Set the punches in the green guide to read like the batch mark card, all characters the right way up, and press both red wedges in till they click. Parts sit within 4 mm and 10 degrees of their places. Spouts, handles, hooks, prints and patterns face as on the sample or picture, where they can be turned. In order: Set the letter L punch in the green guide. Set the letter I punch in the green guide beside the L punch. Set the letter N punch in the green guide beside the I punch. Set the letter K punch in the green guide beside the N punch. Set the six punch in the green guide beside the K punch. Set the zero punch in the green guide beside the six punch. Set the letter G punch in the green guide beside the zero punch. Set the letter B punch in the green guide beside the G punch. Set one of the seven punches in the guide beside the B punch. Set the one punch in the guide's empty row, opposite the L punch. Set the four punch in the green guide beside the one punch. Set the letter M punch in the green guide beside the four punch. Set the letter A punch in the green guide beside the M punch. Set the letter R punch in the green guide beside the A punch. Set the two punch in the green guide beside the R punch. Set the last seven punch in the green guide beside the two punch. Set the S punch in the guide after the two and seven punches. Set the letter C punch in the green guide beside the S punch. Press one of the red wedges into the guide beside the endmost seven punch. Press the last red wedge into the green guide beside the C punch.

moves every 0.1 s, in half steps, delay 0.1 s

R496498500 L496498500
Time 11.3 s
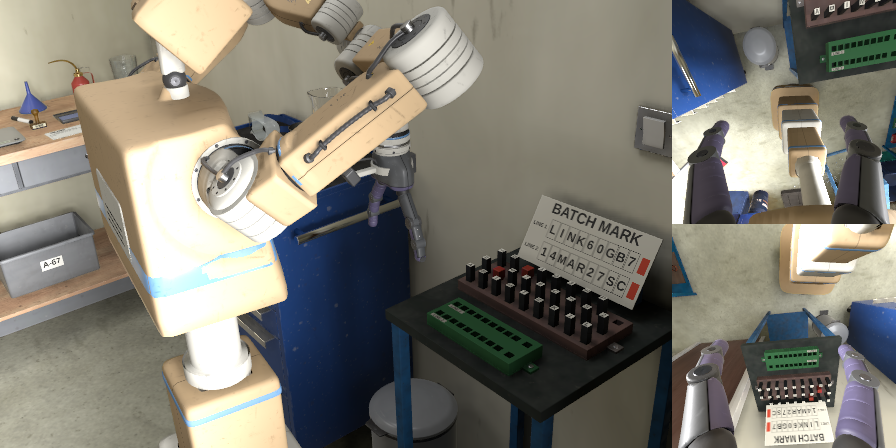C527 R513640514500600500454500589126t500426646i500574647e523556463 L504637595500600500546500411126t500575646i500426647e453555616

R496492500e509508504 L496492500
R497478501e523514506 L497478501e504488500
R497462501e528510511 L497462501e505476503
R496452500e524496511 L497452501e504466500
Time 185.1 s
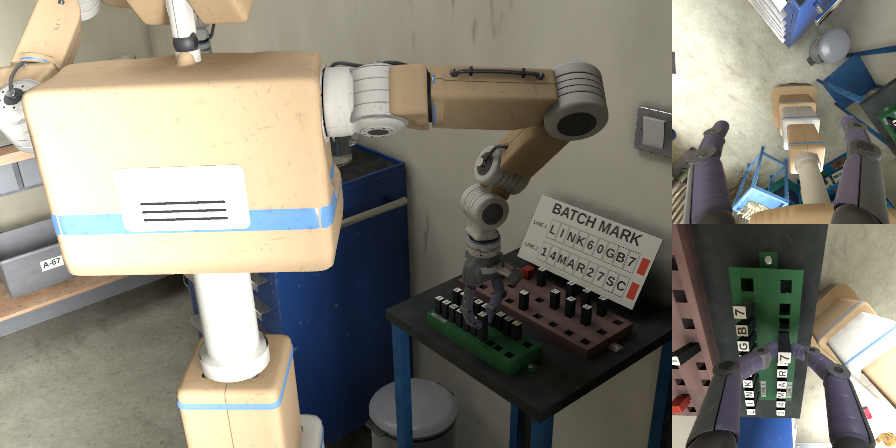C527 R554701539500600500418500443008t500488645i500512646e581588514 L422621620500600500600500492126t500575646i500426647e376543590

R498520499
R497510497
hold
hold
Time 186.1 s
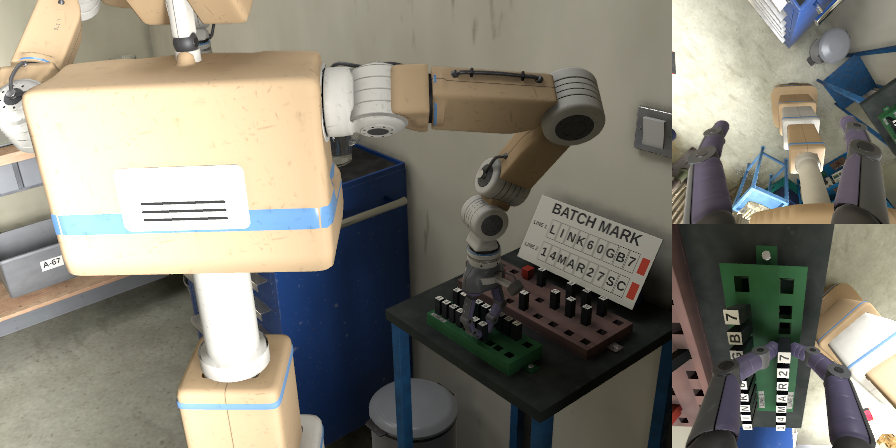C527 R554706540500600500418500443010t500487645i500513646e581591517 L422621620500600500600500492126t500575646i500426647e376543590

R499478497
R501462498
R509458500i500501500
R521460503t500499500i500502500
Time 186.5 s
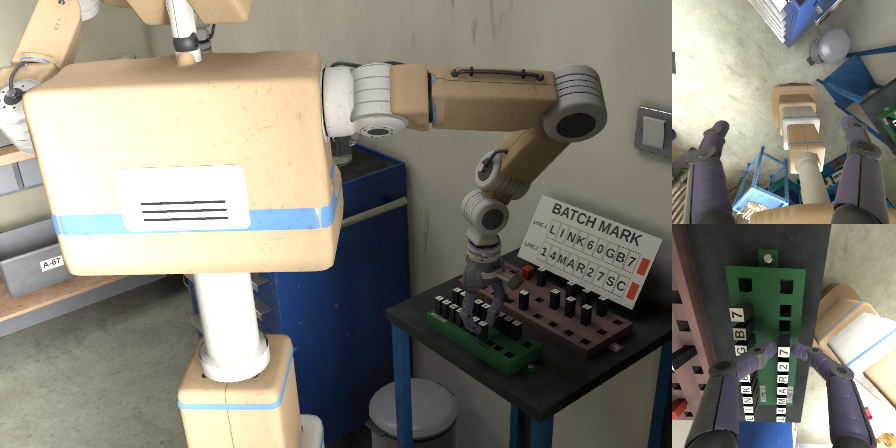C527 R554701539500600500418500442015t500484645i500516646e581589514 L422621620500600500600500492126t500575646i500426647e376543590

R548474507t500498500
R574492512t500498501e498492477 Le504500500
R590498515
R596496516
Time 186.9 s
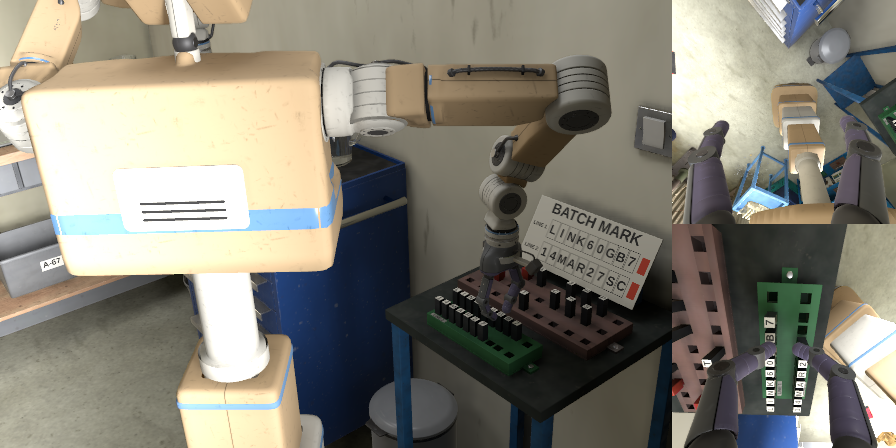C527 R564696541500600500418500443019t500482645i500517646e581585508 L422621620500600500600500492126t500575646i500426647e376543590

R597496514
R595496518
R596496516i500501501
R592498516
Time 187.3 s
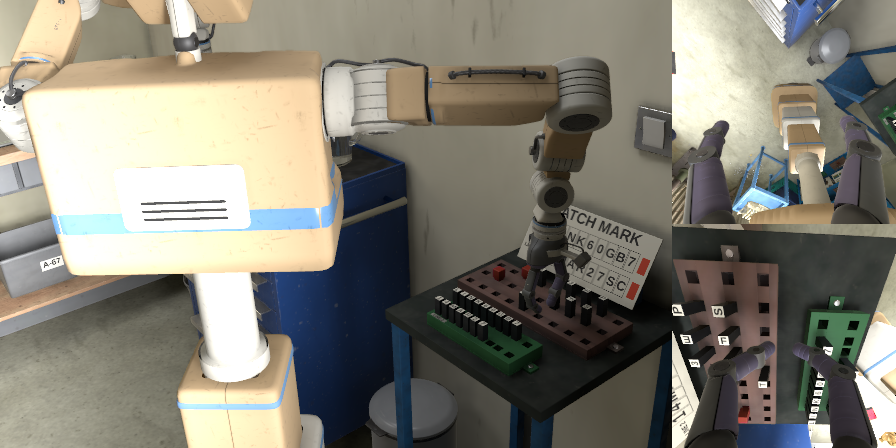C527 R586696545499600500418500443020t500481646i500518646e581585509 L422621620500600500600500492126t500575646i500426647e376543590

R574498512
R556502508
R531520504
R512538499
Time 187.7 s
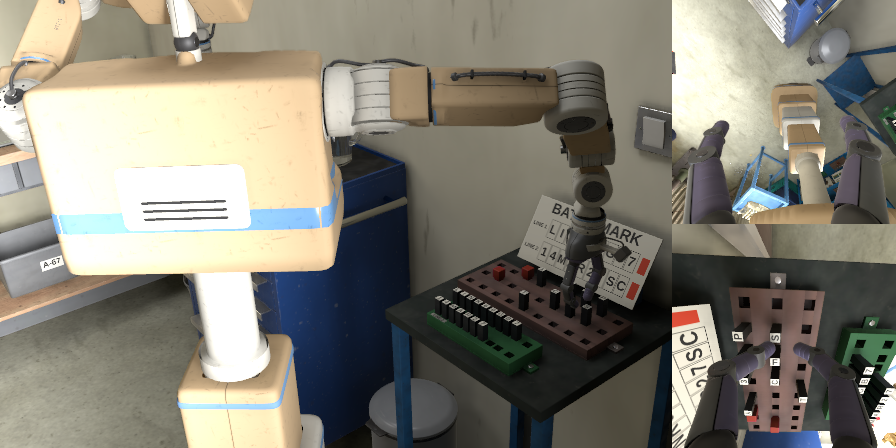C527 R603697548499600500418500443021t500481646i500519647e581588515 L422621620500600500600500492126t500575646i500426647e376543590

R501536498
R498524499
R496510498
R496500498
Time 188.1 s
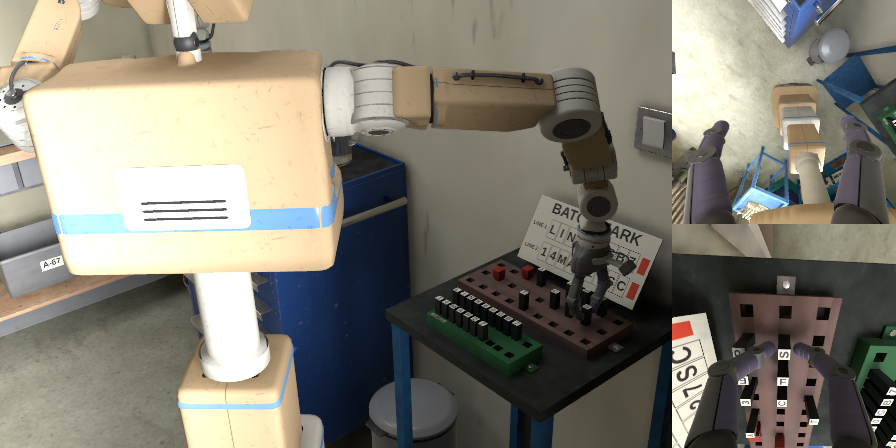C527 R605705549500600500418500442021t500481646i500519647e581592521 L422621620500600500600500492126t500575646i500426647e376543590

hold
hold
hold
Rt500506500i500494500
hold
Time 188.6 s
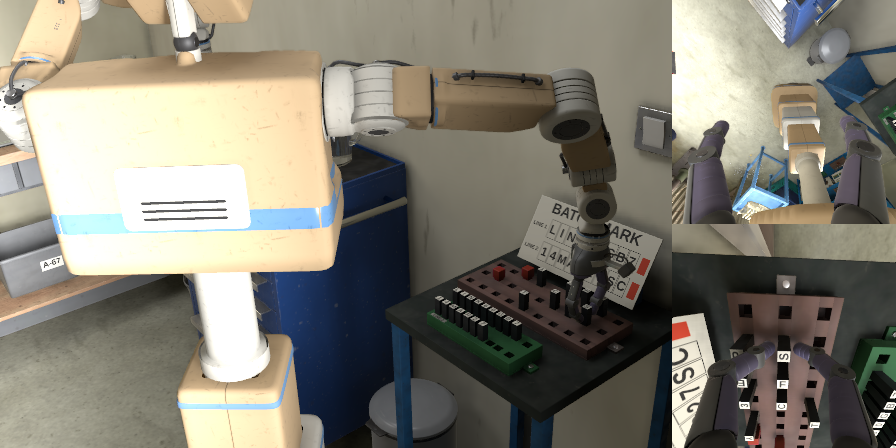C527 R605705549500600500418500443021t500481646i500519647e581592521 L422621620500600500600500492126t500575646i500426647e376543590

Rt500506500i500494500
Rt500506500i500494500
Rt500505498i500492497
Rt500513493i500480490
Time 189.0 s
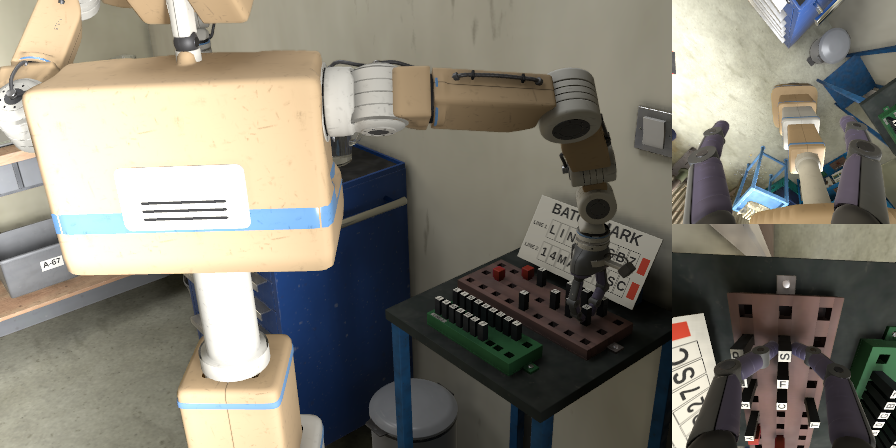C527 R605705549500600500418500443011t500487647i500514648e581592521 L422621620500600500600500492126t500575646i500426647e376543590

Rt500520489i500470483
Rt500521489i500469482
Rt500521489i500469482
hold
R497494497
R497478497
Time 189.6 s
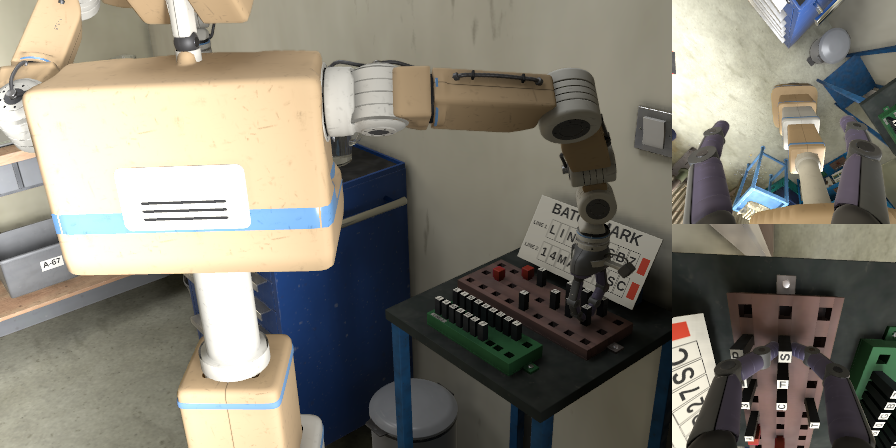C527 R605706549500600500418500443008t500488646i500513647e581592521 L422621620500600500600500492126t500575646i500426647e376543590

R498458499
R496434500
R491418496
R469428490
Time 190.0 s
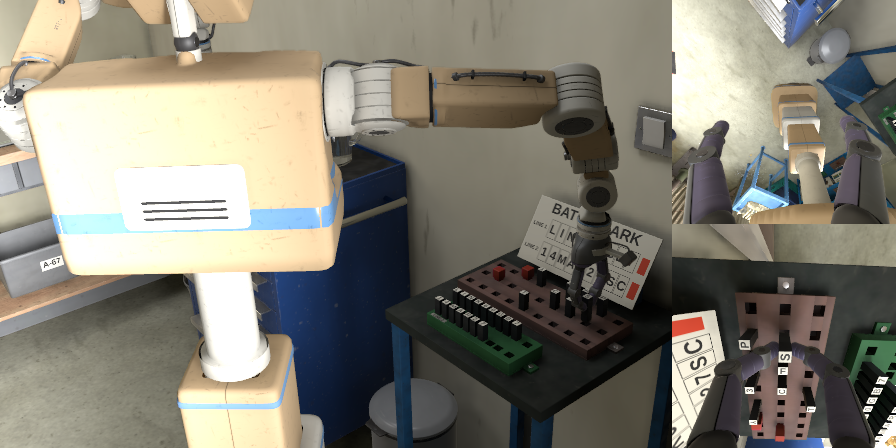C527 R605697549500600500418501443008t500488646i500513647e581588516 L422621620500600500600500492126t500575646i500426647e376543590

R444450483
R421476476e495490458
R404490473
R396496472
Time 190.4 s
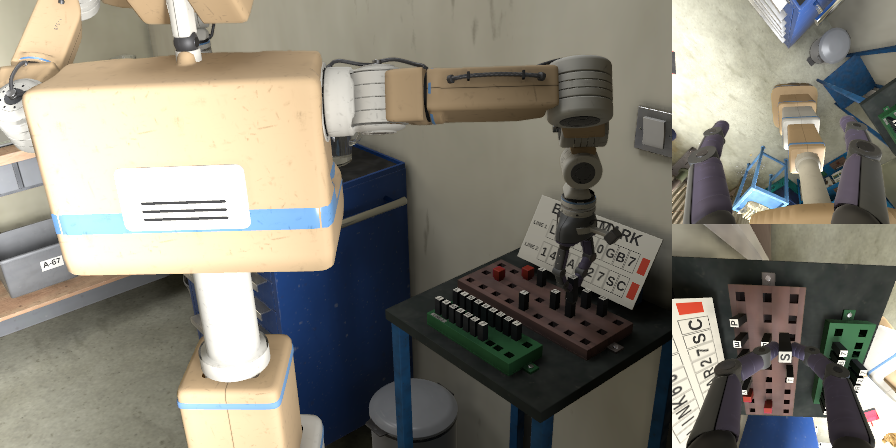C527 R594687546501600500418501443008t500488646i500513647e580582505 L422621620500600500600500492126t500575646i500426647e376543590

R393498468
R394498471
R397498470
R412500475
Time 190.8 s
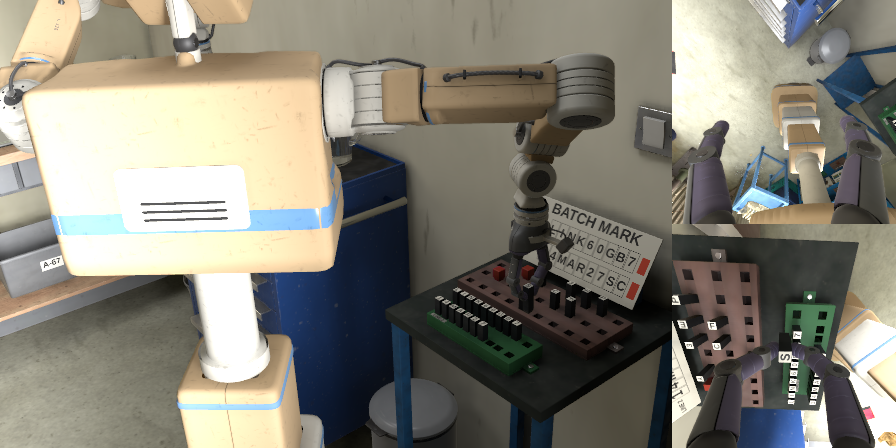C527 R572687540501600500418501443008t500488646i500513647e579580499 L422621620500600500600500492126t500575646i500426647e376543590

R433506482
R458526487
R481544493499500502500
R493540497
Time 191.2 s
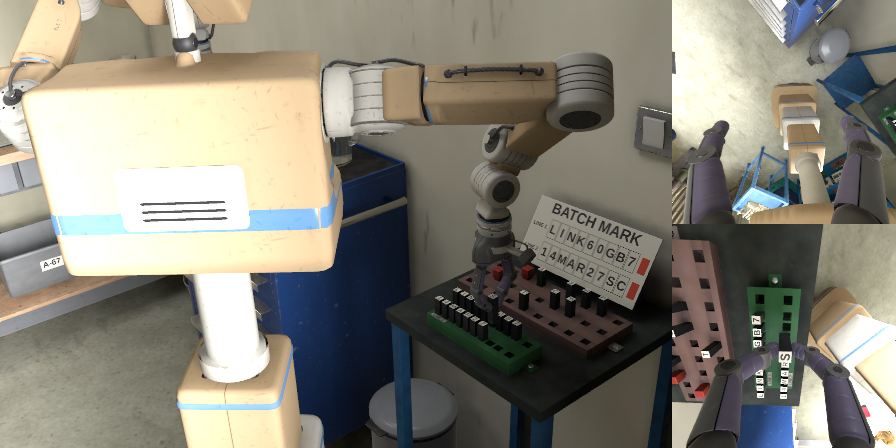C527 R557690536501600500418501443008t500488646i500513647e580582503 L422621620500600500600500492126t500575646i500426647e376543590

R496526498
R497510497
hold
hold
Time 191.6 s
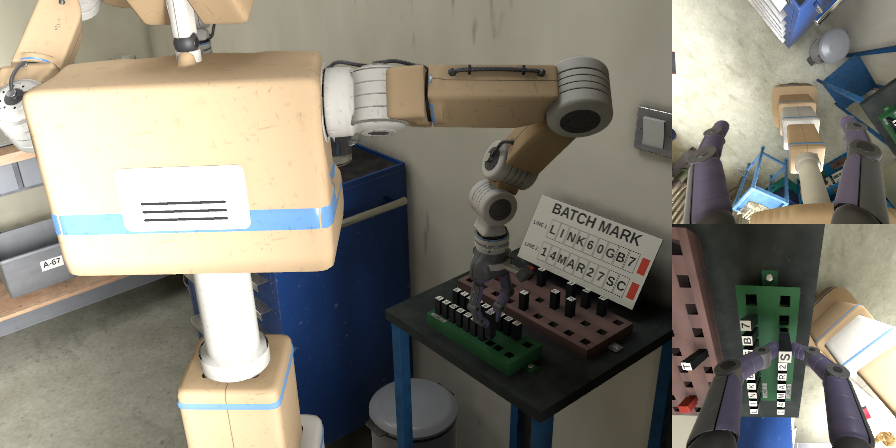C527 R557697536500600500418500443008t500488646i500513647e581585507 L422621620500600500600500492126t500575646i500426647e376543590

hold
R500504500
R500514500
R498524499
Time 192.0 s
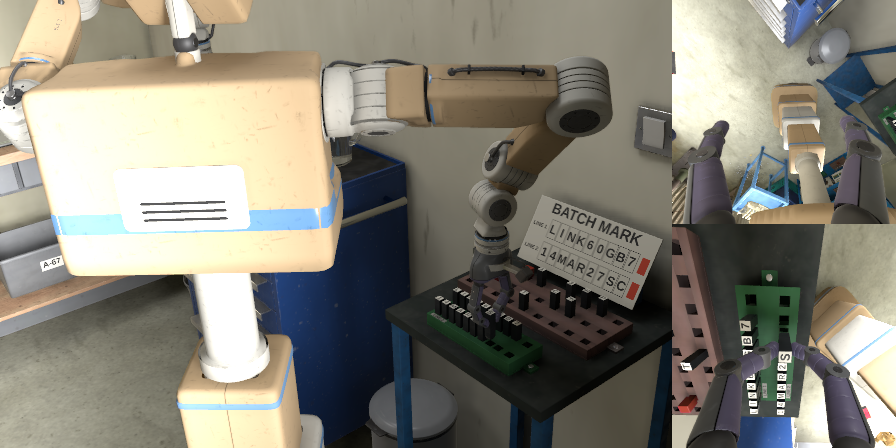C527 R557697536500600500418500443008t500488646i500513647e581585508 L422621620500600500600500492126t500575646i500426647e376543590

R496530498
R497526497
R499520497
hold
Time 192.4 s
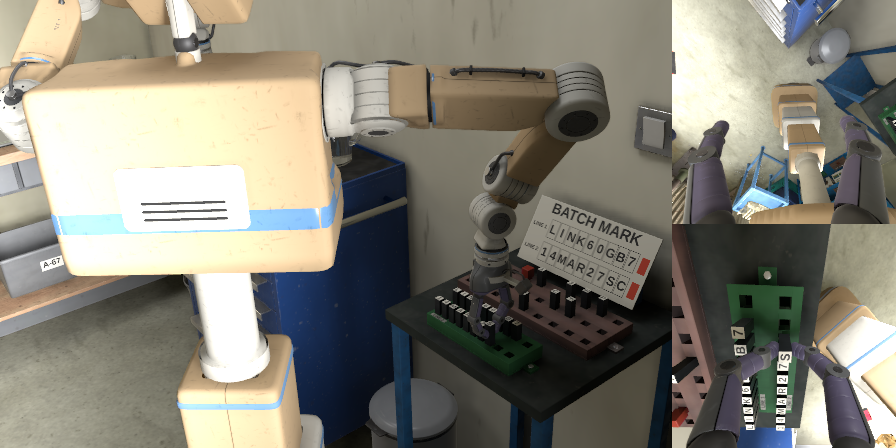C527 R557704536500600500418500443008t500488646i500513647e581588513 L422621620500600500600500492126t500575646i500426647e376543590

R499500497
hold
hold
R496498498t500516493i500476488
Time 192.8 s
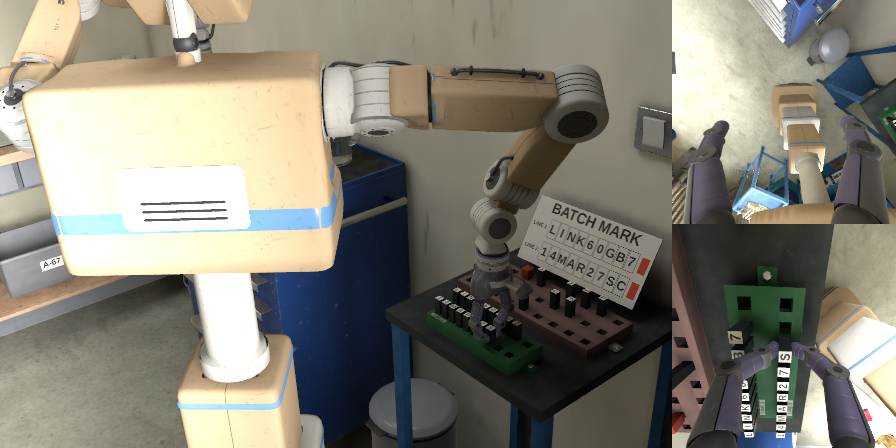C527 R557705536500600500418500443008t500488646i500513647e581589514 L422621620500600500600500492126t500575646i500426647e376543590

R496500498t500505498i500491497
R498498499t500499500i500501500
R498492499t500497500i500503500
R498476499t500495500i500505500
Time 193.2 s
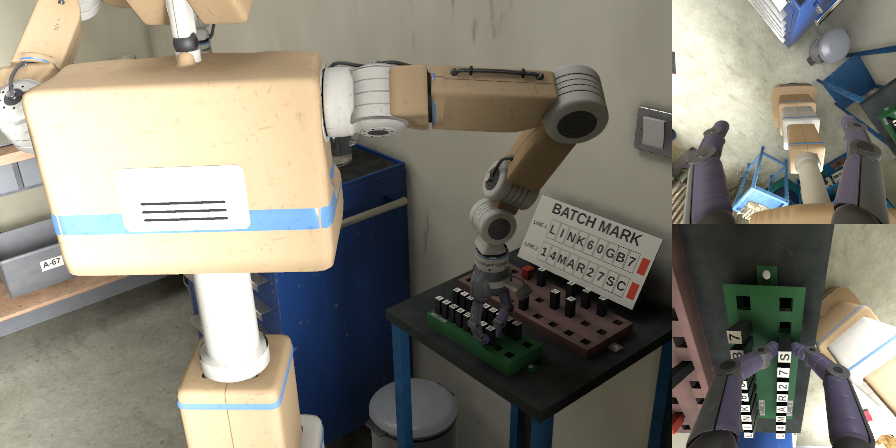C527 R557706536500600500418500443010t500487646i500513647e581589514 L422621620500600500600500492126t500575646i500426647e376543590

R500462500t500495499i500504499
R508458506t500496500
R522462515
R546474534
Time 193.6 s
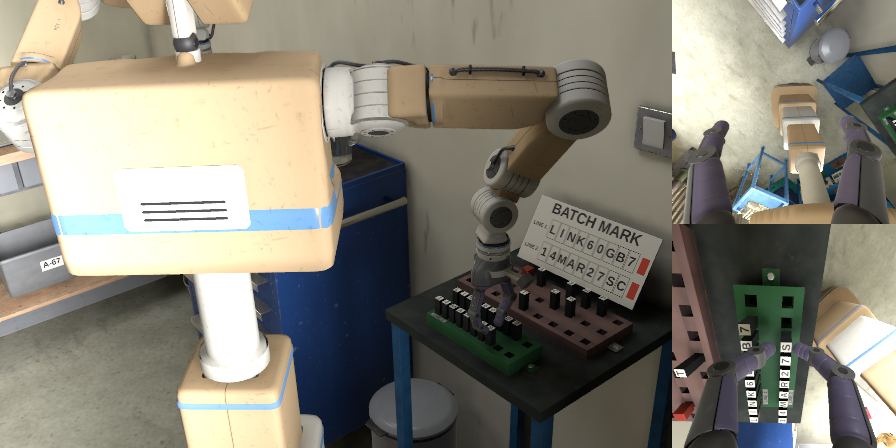C527 R558699537500600500418500443020t500482646i500518646e581586509 L422621620500600500600500492126t500575646i500426647e376543590

R570490552
R581498562
R584498566
R584496566
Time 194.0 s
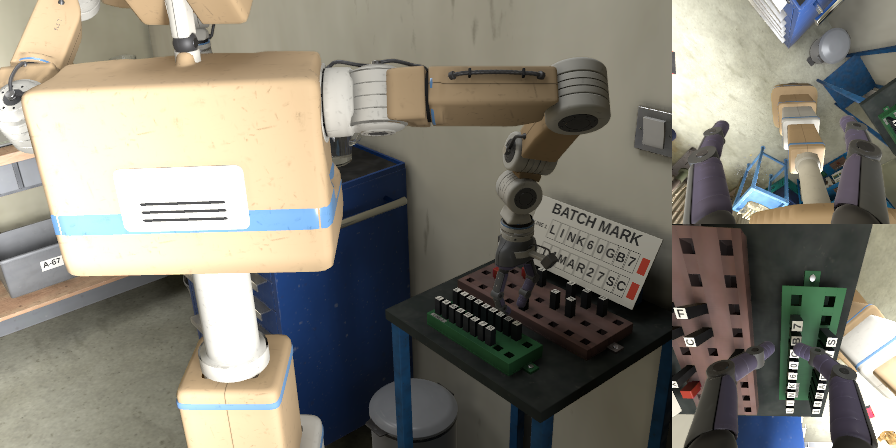C527 R572697547499600500418499443021t500481646i500519646e581586511 L422621620500600500600500492126t500575646i500426647e376543590

R581496564
R570496554
R554502540
R531522523
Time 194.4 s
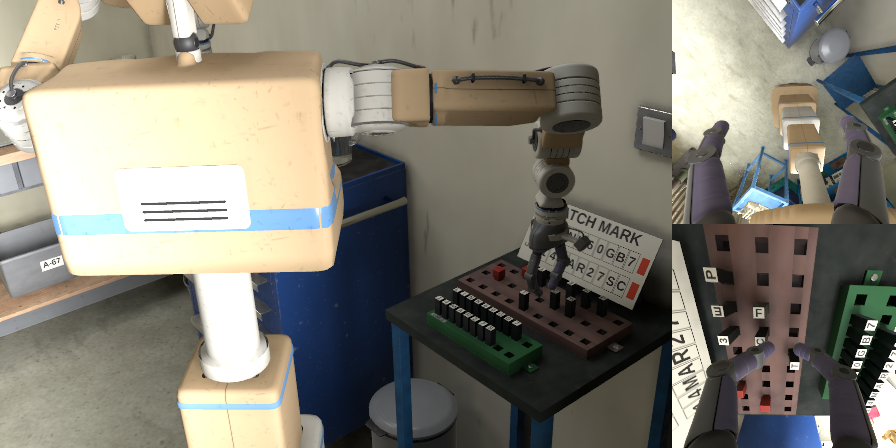C527 R590697561499600500418499443021t500481646i500519646e581590521 L422621620500600500600500492126t500575646i500426647e376543590

R512538508
R503536499
R499524497
R496512498
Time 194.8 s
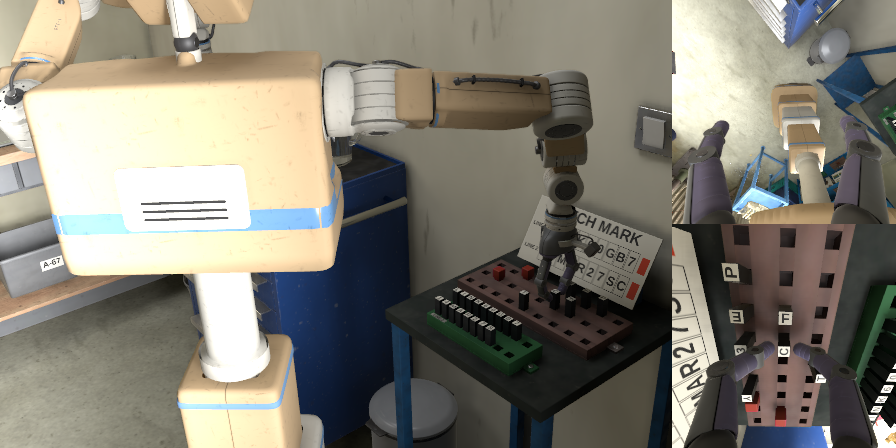C527 R594704564499600500418499443021t500481646i500519646e580594528 L422621620500600500600500492126t500575646i500426647e376543590

hold
hold
hold
Rt500505500i500496500
hold
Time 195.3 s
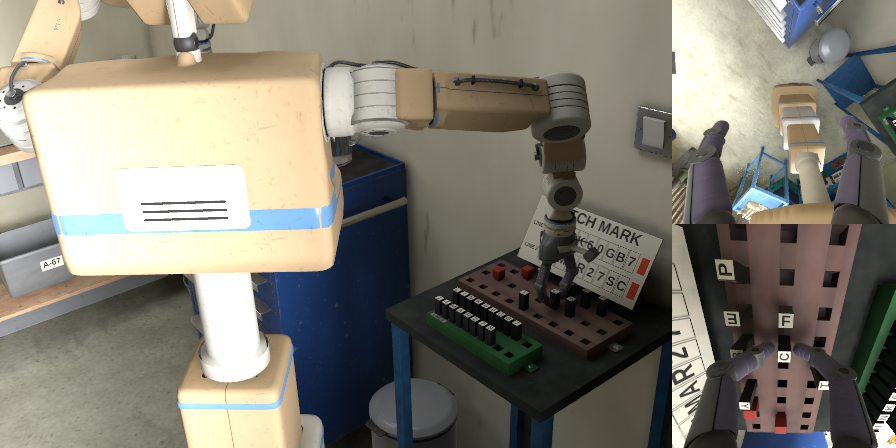C527 R594706564500600500418500443021t500481646i500519646e580595529 L422621620500600500600500492126t500575646i500426647e376543590

Rt500505500
R497496497t500505500i500496500
Rt500505500i500496500
Rt500501500i500499500
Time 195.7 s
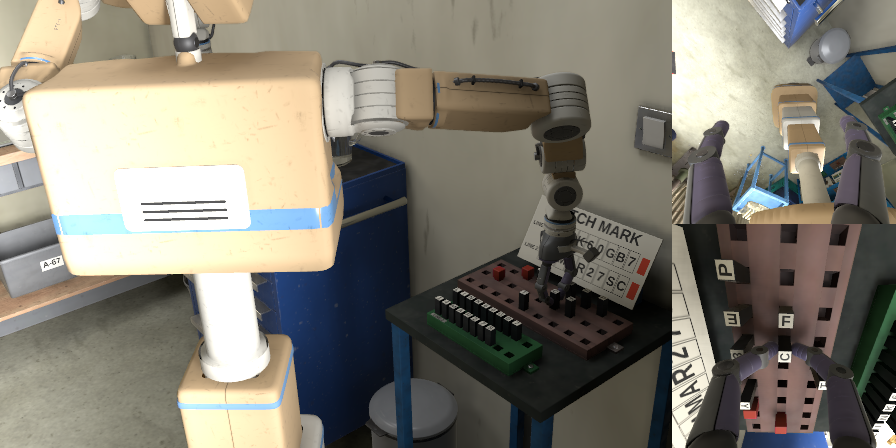C527 R594706564500600500418500443012t500486646i500515646e580595528 L422621620500600500600500492126t500575646i500426647e376543590

Rt500508496i500488495
Rt500515492i500477489
Rt500521489i500470484
Ri500471484
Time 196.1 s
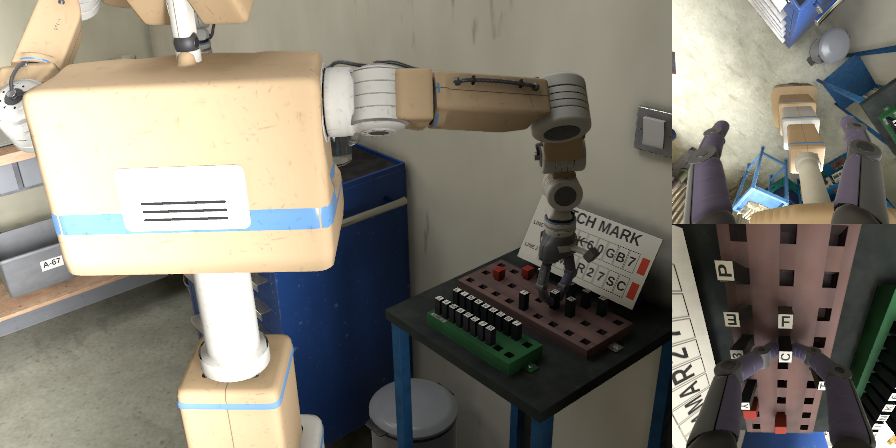C527 R594706564500600500418500443009t500488646i500514646e580595528 L422621620500600500600500492126t500575646i500426647e376543590

Ri500470484
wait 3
R498486499
R498470499
R497446497
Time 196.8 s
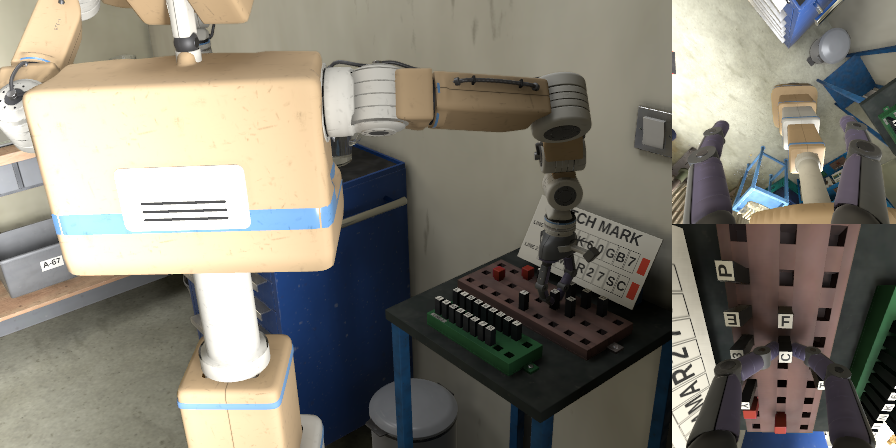C527 R594705564500600500418500443008t500489645i500513646e580595528 L422621620500600500600500492126t500575646i500426647e376543590

R495422496
R486420487
R469438472
R450464455
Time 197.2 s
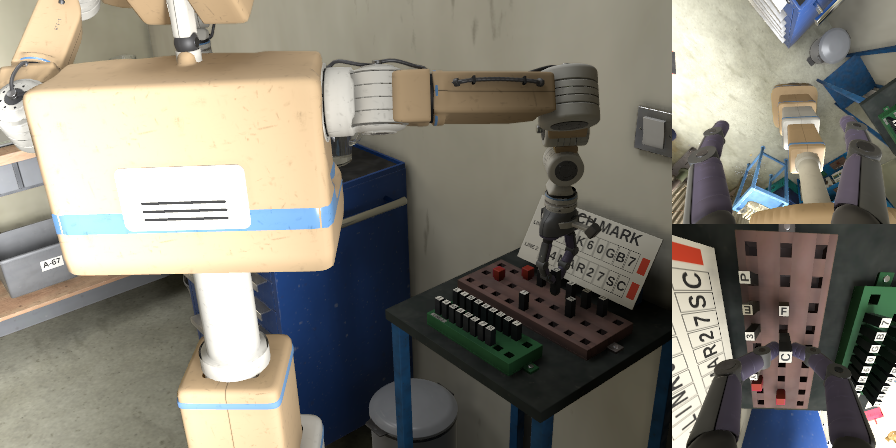C527 R593691563500600500418500443008t500489645i500513646e581588520 L422621620500600500600500492126t500575646i500426647e376543590

R434484438
R425494428e495486440 Le508502502
R425496428
R423498429
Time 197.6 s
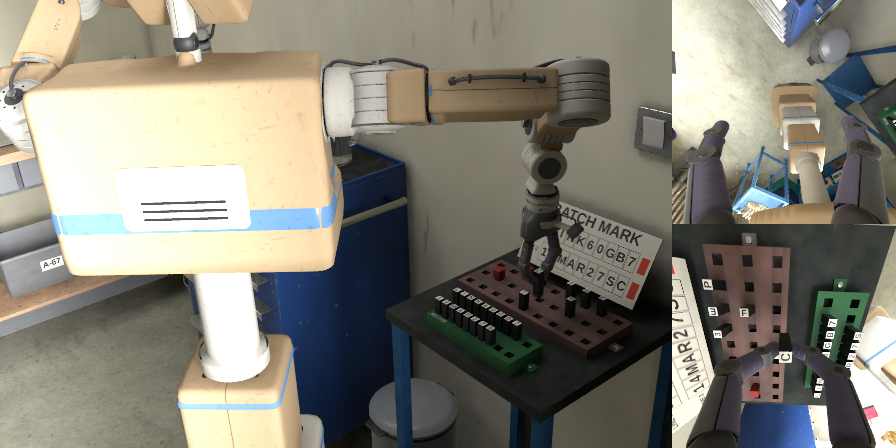C527 R581686551501600500418501443008t500489645i500513646e581584508 L422621620500600500600500492126t500575646i500426647e376543590

R425498428
R431498435
R445502448
R462516463
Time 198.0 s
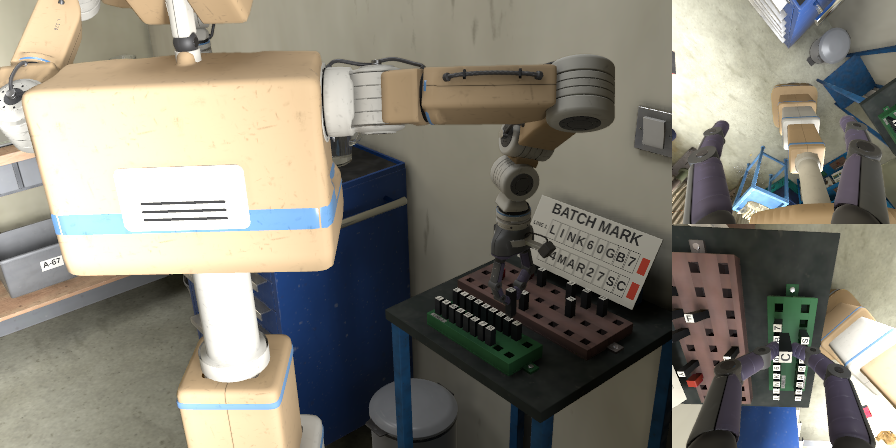C527 R565687536501600500418501443008t500489645i500513646e578581498 L422621620500600500600500492126t500575646i500426647e376543590

R481536480
R493542492
R497534497
R496520498
